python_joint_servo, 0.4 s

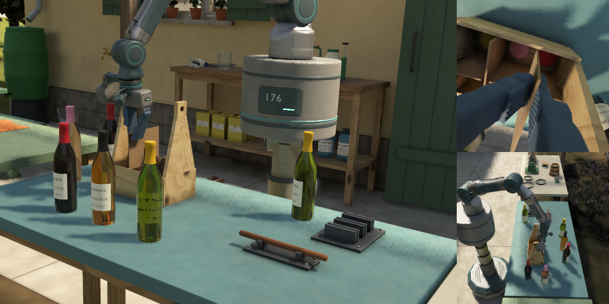R joints 35 63 84 -3 37 165, 511 -350 169, -9 2 -100, -30 -95 1, 2. Torso joints 383. Base. Camera 1917 372 514, -93 -29 -23, -30 95 4
arm.servo_j([0.616, 1.108, 1.474, -0.057, 0.647, 2.877])
arm.gripper.move(0.002)
torso.move(0.383)
base.move(0.000, 0.000, 0.000)

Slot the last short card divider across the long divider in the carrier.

arm.servo_j([0.615, 1.122, 1.469, -0.058, 0.638, 2.879])
arm.gripper.move(0.000)
